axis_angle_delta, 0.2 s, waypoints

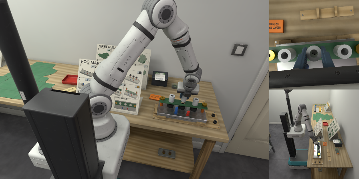R 422 -394 129, 42 0 -91, 0 -100 0, 30. Base. Camera -433 -248 734, 81 15 -57, 20 -98 3

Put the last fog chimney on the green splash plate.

position: -0.1 0.0 -0.5; rotation: -0.08 -1.00 0.00 0.5; gripper: 0.0
base: 0.0 0.0 0.0
